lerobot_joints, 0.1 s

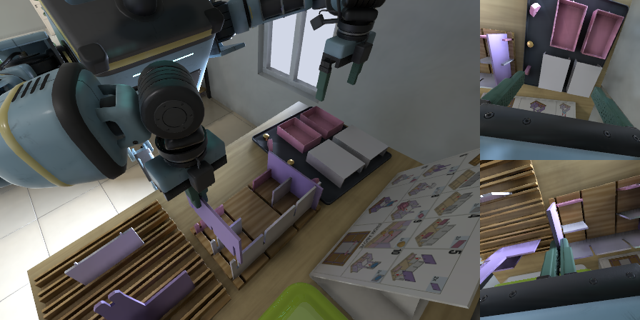R joints 135 34 -90 101 -78 95 -112, 505 -143 959, 0 0 -100, 0 100 0, 4. L joints 143 54 -93 104 -75 101 -136, 495 292 999, 0 0 -100, 10 99 0, 110. Torso joints 335. Base. Camera 746 -237 1322, -53 43 -73, 66 75 -4
{"right_j1.pos": 135.2, "right_j2.pos": 34.0, "right_j3.pos": -90.1, "right_j4.pos": 100.9, "right_j5.pos": -77.7, "right_j6.pos": 95.2, "right_j7.pos": -112.4, "right_grip.pos": 3, "left_j1.pos": 142.6, "left_j2.pos": 54.5, "left_j3.pos": -92.8, "left_j4.pos": 103.6, "left_j5.pos": -74.7, "left_j6.pos": 100.5, "left_j7.pos": -135.6, "left_grip.pos": 100, "t1.pos": 335.0, "forward.pos": 0.0, "left.pos": 0.0, "turn_left.pos": 0.0}

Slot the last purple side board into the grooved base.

{"right_j1.pos": 133.9, "right_j2.pos": 34.2, "right_j3.pos": -90.6, "right_j4.pos": 101.6, "right_j5.pos": -78.9, "right_j6.pos": 94.2, "right_j7.pos": -112.5, "right_grip.pos": 0, "left_j1.pos": 142.6, "left_j2.pos": 54.5, "left_j3.pos": -92.8, "left_j4.pos": 103.6, "left_j5.pos": -74.7, "left_j6.pos": 100.5, "left_j7.pos": -135.6, "left_grip.pos": 100, "t1.pos": 335.0, "forward.pos": 0.0, "left.pos": 0.0, "turn_left.pos": 0.0}
